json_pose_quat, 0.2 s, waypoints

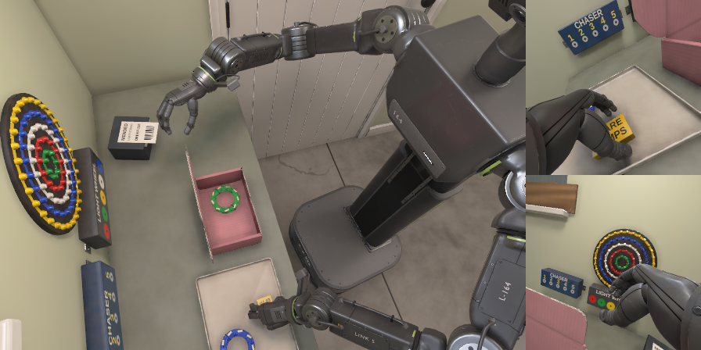R 596 -256 316, 42 52 -75, 90 -13 41, 30, tips 13 18 105, 18 61 105, 3 60 105, -10 61 102, -23 63 92. L 543 158 31, -2 -28 -96, -100 9 0, 58, tips 12 -4 105, 20 -75 106, 5 -74 105, -8 -34 56, -18 -33 50. Base. Camera 637 214 1005, -23 -37 -90, -91 42 5
{"right": {"position": [0.596, -0.256, 0.316], "rotation": [0.040, -0.665, -0.657, -0.354], "gripper": 0.030, "thumb": [0.013, 0.018, 0.105], "index": [0.018, 0.061, 0.105], "middle": [0.003, 0.060, 0.105], "ring": [-0.010, 0.061, 0.102], "little": [-0.023, 0.063, 0.092]}, "left": {"position": [0.543, 0.158, 0.031], "rotation": [0.103, 0.670, -0.729, 0.095], "gripper": 0.058, "thumb": [0.012, -0.004, 0.105], "index": [0.020, -0.075, 0.106], "middle": [0.005, -0.074, 0.105], "ring": [-0.008, -0.034, 0.056], "little": [-0.018, -0.033, 0.050]}, "base": [0.000, 0.000, 0.000]}

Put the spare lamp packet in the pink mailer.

{"right": {"rotation": [0.041, -0.665, -0.657, -0.354]}, "left": {"position": [0.543, 0.159, 0.018], "rotation": [0.102, 0.670, -0.729, 0.095], "middle": [0.005, -0.075, 0.105]}}
